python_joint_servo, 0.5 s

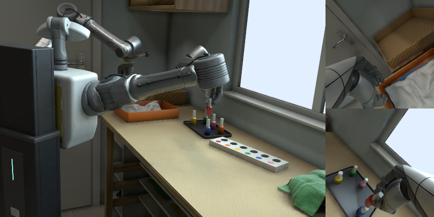R joints 105 106 -97 133 72 -71 76, 537 -444 164, 0 0 -100, 92 -38 0, 8, tips 16 38 134, 25 62 136, 6 61 136, -11 56 131. L joints 130 39 -105 112 108 -86 144, 571 37 167, -5 -9 -99, -54 -83 11, 28, tips 15 -28 134, 25 -72 135, 6 -73 136, -11 -73 131. Torso joints 527. Base. Camera -917 -1008 517, 85 47 -25, 50 -87 5
right.servo_j([1.834, 1.841, -1.692, 2.326, 1.257, -1.244, 1.325])
right.gripper.move(0.008)
right.move_thumb(0.016, 0.038, 0.134)
right.move_index(0.025, 0.062, 0.136)
right.move_middle(0.006, 0.061, 0.136)
right.move_ring(-0.011, 0.056, 0.131)
left.servo_j([2.269, 0.681, -1.829, 1.960, 1.877, -1.500, 2.517])
left.gripper.move(0.028)
left.move_thumb(0.015, -0.028, 0.134)
left.move_index(0.025, -0.072, 0.135)
left.move_middle(0.006, -0.073, 0.136)
left.move_ring(-0.011, -0.073, 0.131)
torso.move(0.527)
base.move(0.000, 0.000, 0.000)

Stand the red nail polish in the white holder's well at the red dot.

right.servo_j([1.818, 2.051, -1.693, 2.332, 1.300, -1.193, 1.116])
right.gripper.move(0.000)
right.move_thumb(0.016, 0.046, 0.132)
right.move_index(0.024, 0.057, 0.134)
right.move_middle(0.006, 0.057, 0.134)
left.servo_j([2.269, 0.681, -1.829, 1.960, 1.876, -1.500, 2.516])
left.move_index(0.025, -0.073, 0.135)
